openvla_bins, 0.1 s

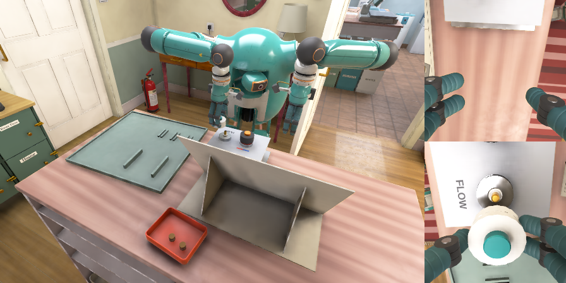R 27 -82 862, -2 80 60, -41 54 -73, 42, tips 0 -29 144, 12 29 146, -12 30 146. L 261 -55 758, -2 80 60, 42 -54 73, 57, tips 0 38 145, 12 -37 146, -12 -37 146. Base. Camera 1460, 1 -80 -60

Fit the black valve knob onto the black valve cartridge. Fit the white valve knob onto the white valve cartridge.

134 132 127 128 128 128 55 128 128 128 128 128 128 128 128 128 128 128 128 128 128 128 117 128 128 128 128 128 128 128 128 128 128 128 128
